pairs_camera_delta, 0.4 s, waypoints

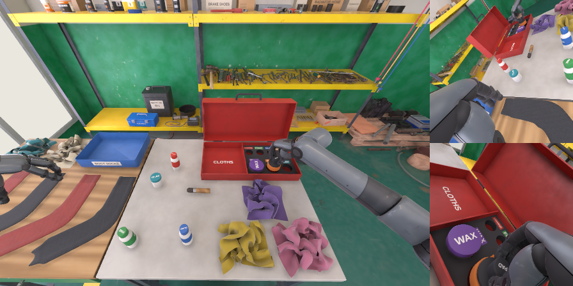R 282 73 738, 0 74 68, -41 -62 67, 22, tips 17 27 123, 25 67 124, 6 65 124, -14 43 56. L -530 127 465, -1 74 67, -72 46 -52, 96, tips 17 13 122, 29 -106 123, 6 -107 125, -18 -107 121. Base. Head 0 42. Camera 1462, 0 -74 -67

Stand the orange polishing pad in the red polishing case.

R: position x=-1 y=+8 z=+8 grip=-14 thumb thumb_x=+2 thumb_y=+16 thumb_z=-4 index index_x=-1 index_y=-10 index_z=-3 middle middle_x=+0 middle_y=-6 middle_z=-2 ring ring_x=+0 ring_y=+0 ring_z=+0 | L: position x=+0 y=+0 z=+1 thumb thumb_x=+0 thumb_y=+0 thumb_z=+0 middle middle_x=+0 middle_y=+0 middle_z=+0 ring ring_x=+0 ring_y=+0 ring_z=+0 | base forward=+0 left=+0 turn_left=+0.0 | head pan=-0.1 tilt=+0.0
